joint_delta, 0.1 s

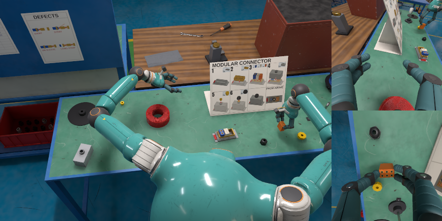R joints 82 46 -65 69 84 -89 2, 574 -210 103, 1 0 -100, 80 60 1, 29, tips 0 -23 145, 12 23 146, -12 23 146. L joints 32 77 -19 86 -55 54 -144, 539 356 183, 50 -69 -53, -78 -62 7, 73, tips 0 46 146, 12 -45 147, -12 -45 147. Torso joints 482. Base. Camera -396 -25 1221, 57 27 -78, 41 -91 -2

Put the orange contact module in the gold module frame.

R522482490548514484571485t500510497i500492498m500492498 L340556593564575450494502t500501500i500499500m500499500 T501 B500500500
